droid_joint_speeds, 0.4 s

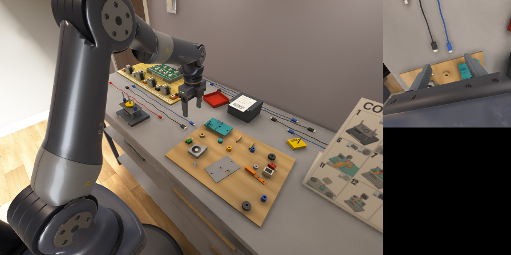R joints -5 41 70 1 69 -80, 578 46 94, 0 1 -100, 99 -10 0, 74. Torso joints 438. Base. Camera 99 -297 522, 60 44 -67, 59 -81 0

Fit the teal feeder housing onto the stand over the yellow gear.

[0.35, 0.26, -0.26, -0.01, 0.00, -0.37, 0.33, 0.000, 0.000, 0.000, 0.000]
